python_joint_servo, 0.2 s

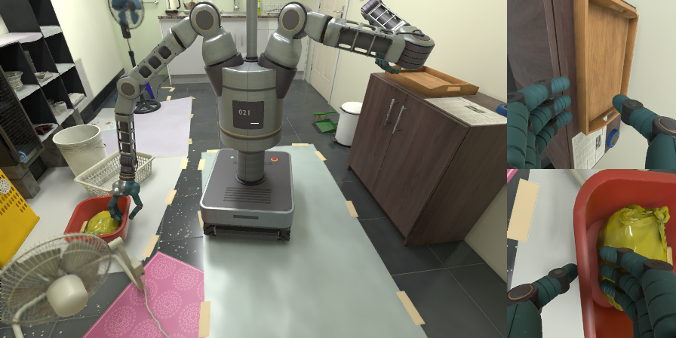R joints 81 101 -2 49 95 20 -99, 264 -749 125, 38 -14 -91, 20 -95 23, 39, tips 0 -39 231, 37 26 234, 0 28 235, -37 29 235. L joints 63 82 -109 132 -43 -102 -81, -266 815 936, -14 69 -71, -15 69 71, 79, tips 0 55 232, 37 -52 235, 0 -52 234, -37 -52 234. Torso joints 10. Camera 1314 109 1287, -81 -6 -59, -8 100 1
right.servo_j([1.417, 1.764, -0.032, 0.848, 1.661, 0.342, -1.726])
right.gripper.move(0.039)
right.move_thumb(0.000, -0.039, 0.231)
right.move_index(0.037, 0.026, 0.234)
right.move_middle(0.000, 0.028, 0.235)
right.move_ring(-0.037, 0.029, 0.235)
left.servo_j([1.098, 1.432, -1.901, 2.309, -0.748, -1.772, -1.416])
left.gripper.move(0.079)
left.move_thumb(0.000, 0.055, 0.232)
left.move_index(0.037, -0.052, 0.235)
left.move_middle(0.000, -0.052, 0.234)
left.move_ring(-0.037, -0.052, 0.234)
torso.move(0.010)

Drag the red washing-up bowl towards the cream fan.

right.servo_j([1.416, 1.764, -0.033, 0.848, 1.660, 0.342, -1.723])
right.gripper.move(0.051)
right.move_thumb(0.000, -0.042, 0.232)
right.move_index(0.037, 0.037, 0.235)
right.move_middle(0.000, 0.037, 0.234)
right.move_ring(-0.037, 0.037, 0.235)
left.move_index(0.037, -0.053, 0.234)
left.move_middle(0.000, -0.053, 0.234)
